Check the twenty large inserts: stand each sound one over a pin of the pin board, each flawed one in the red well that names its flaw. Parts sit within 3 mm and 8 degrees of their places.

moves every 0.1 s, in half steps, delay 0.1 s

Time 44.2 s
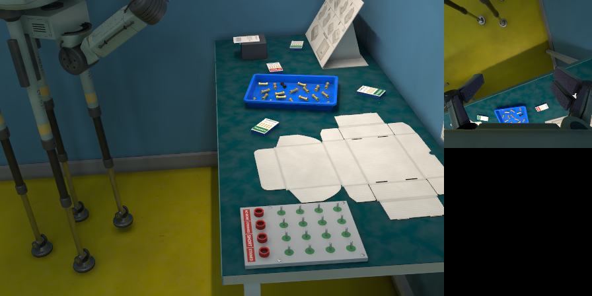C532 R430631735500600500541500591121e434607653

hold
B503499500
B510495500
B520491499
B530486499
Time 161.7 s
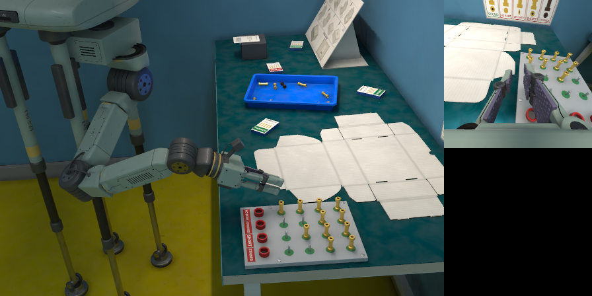C532 R522684511590543505510491401023e388695536

R545480618475476527500
R544484619474474525500
R543486614474474525500
R545488618472472524500
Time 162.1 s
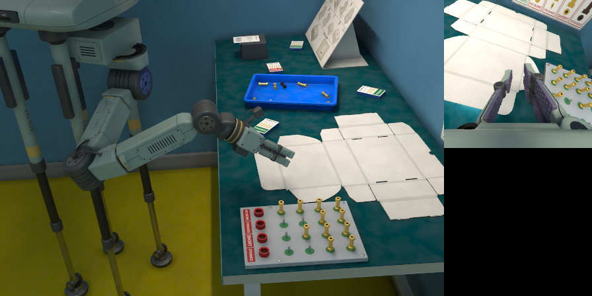C532 R531680535579561510530477407023e397678527

R546490616472472524500
R546492619472470524500
R545492618473470523500
R546494616473470523500
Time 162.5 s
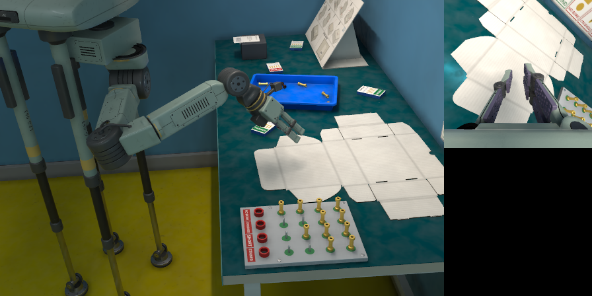C532 R541678560564576511553467422023e418659521

R546496616473470523500
R546498616473468523500e638436542
R544498615473468520500
R545498618473468520500
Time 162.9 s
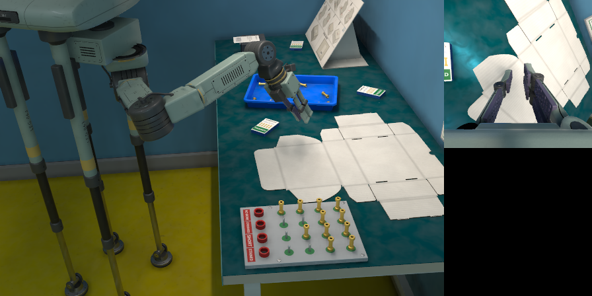C532 R551677585548588507575464444023e447643526

R546500619473468520500
R545502621473468520500
R545504618473468520500
R546506619473466520500
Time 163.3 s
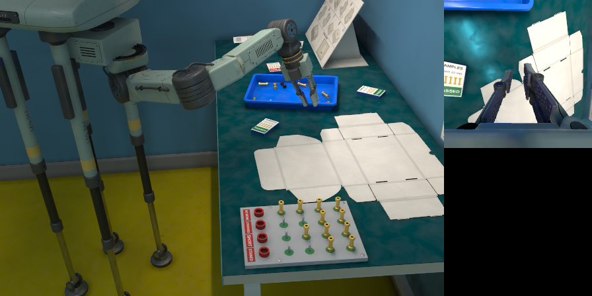C532 R561678610533594498590468471023e474632544

R545508618474466518500
R544510619474466518500
R546512619474468518500
R544516615475468517500
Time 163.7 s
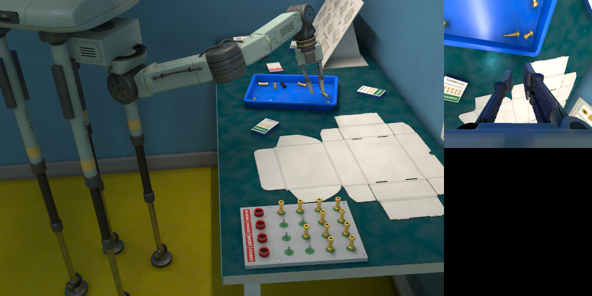C532 R570679635520597486598480500023e495628573

R541520613475468517500
R536522599478472513500
R535524588480474510500
R528528566485480506500
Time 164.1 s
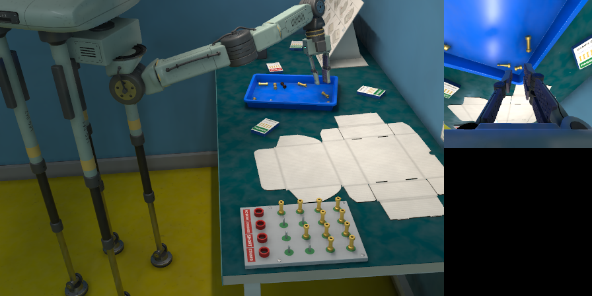C532 R579683658512596474597494523023e506631608

R520530550489486504500
R513530530493490502500
R508526513
R506518502498498499500
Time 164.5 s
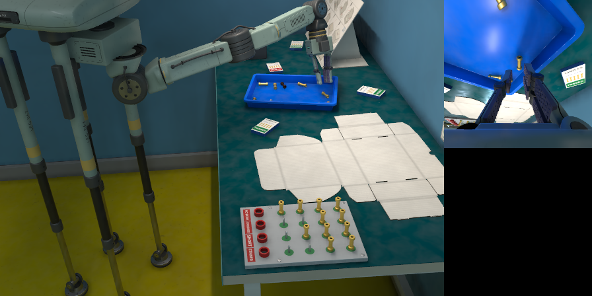C532 R582689667511594468594500533023e505637630

R503508500
hold
hold
R500512500
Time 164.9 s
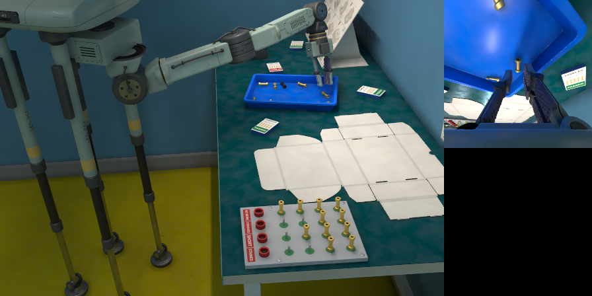C532 R583690667512594468594500534023e505639631

R502524501
R502534501
R500536500
R500528500
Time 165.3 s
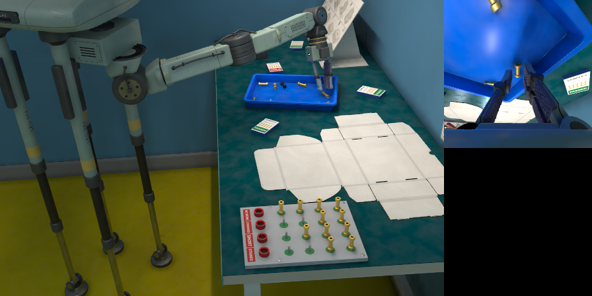C532 R583696668512594468594500534023e506640630

R500518500500500500486
R499508502
hold
hold
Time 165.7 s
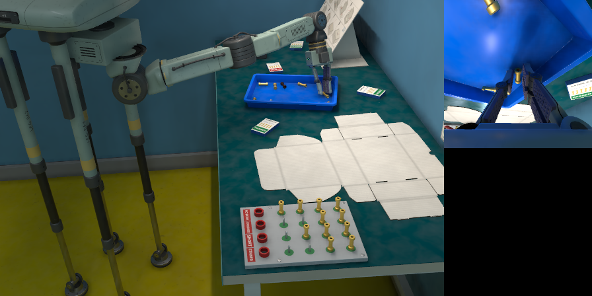C532 R583699667512594467594500533014e506642629

hold
hold
R500498500
R501482498502502501504
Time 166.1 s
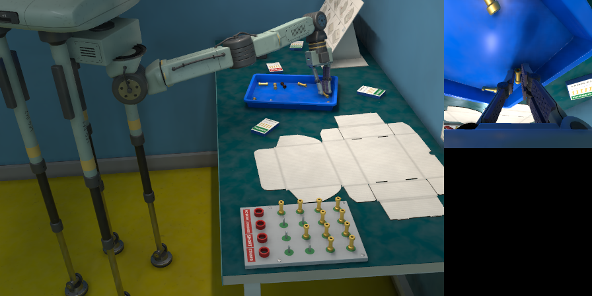C532 R583699667512594467594500533013e506642629

R500462493503502500500
R493448472507506498500
R486442445511510498500
R480444413520516497500
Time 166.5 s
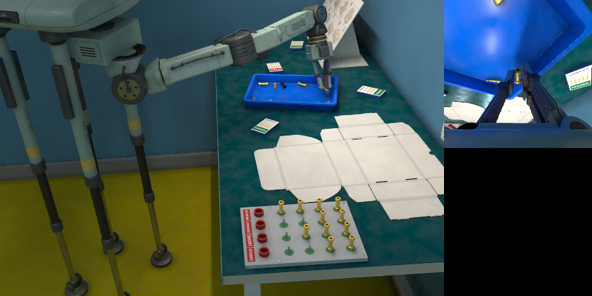C532 R582691664512595470595498531013e506639625

R474450391525520496500
R469460377530524497500e474480327
R468468375530526497500
R468476369531526495500
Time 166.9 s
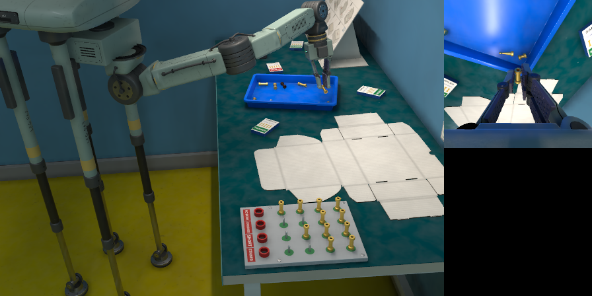C532 R576681641512598486598490515013e504631593

R466478371531526495500
R466482371531526495500
R466486371532524494500
R466490371532524491500
